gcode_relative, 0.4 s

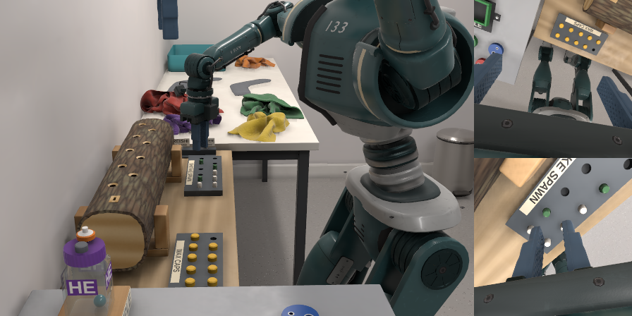R 310 -403 114, 2 0 -100, -68 -73 -1, 23. L 416 152 484, 0 0 -100, 0 -100 0, 110. Base. Camera 465 975 571, -17 -93 -34, -98 18 0

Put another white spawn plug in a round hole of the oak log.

T1 G91 G1 X-35.3 Y-21.3 Z-51.5 A0.1 B0.2 C-1.4 S22.6
